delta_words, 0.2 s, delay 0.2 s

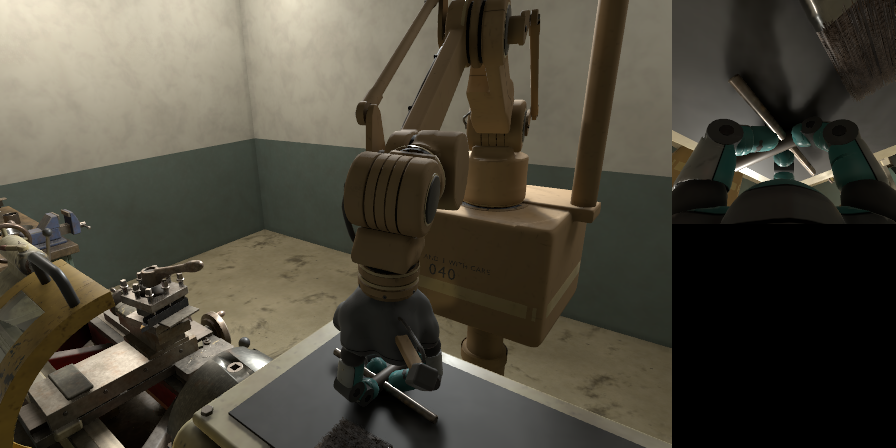R 35 325 392, -6 100 6, -94 -7 32, 17, tips 0 -18 108, 18 10 111, -16 9 111. Camera 1623, -2 34 94, 100 5 0

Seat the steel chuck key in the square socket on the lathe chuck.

R up 21 near 1 ccw 1 tipright 1 close 15t500507493i485491487m513492485
